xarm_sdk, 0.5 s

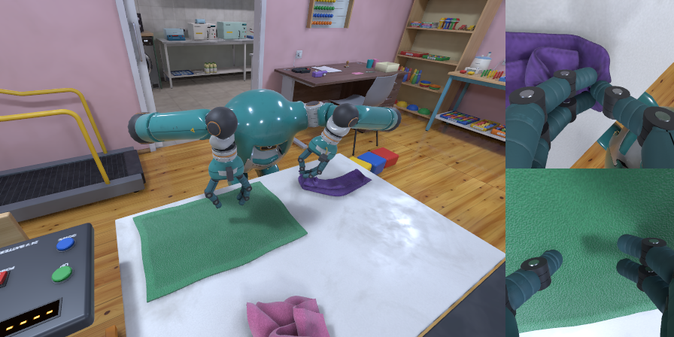R 538 -292 830, 0 5 -100, 3 100 5, 46, tips 0 -32 146, 12 31 147, -12 31 147. L 457 7 810, -22 -28 -94, -59 -73 35, 0, tips 0 9 146, 12 -2 147, -12 -2 147. Base. Camera 1036 -423 1279, -77 31 -55, 35 94 3
right.set_servo_cartesian([538.2, -292.0, 830.2, 176.9, 0.1, 178.4])
right.set_gripper_position(310)
right.move_thumb(0.0, -32.2, 145.6)
right.move_index(11.5, 31.0, 146.8)
right.move_middle(-11.5, 31.0, 146.6)
left.set_servo_cartesian([457.2, 7.0, 810.1, 159.5, -0.4, -38.9])
left.set_gripper_position(0)
left.move_thumb(0.0, 9.3, 146.3)
left.move_index(11.5, -2.2, 147.1)
left.move_middle(-11.5, -1.7, 147.2)
base.move(0.0, 0.0, 0.0)

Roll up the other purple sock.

right.set_servo_cartesian([538.3, -292.0, 829.9, 176.9, 0.1, 178.4])
right.set_gripper_position(314)
right.move_thumb(0.0, -32.3, 145.6)
right.move_index(11.5, 31.4, 146.9)
right.move_middle(-11.5, 31.8, 146.6)
left.set_servo_cartesian([474.2, 27.3, 799.8, 131.9, -0.3, -39.1])
left.move_thumb(0.0, -8.4, 137.3)
left.move_index(11.5, 12.8, 139.8)
left.move_middle(-11.5, 11.6, 140.3)
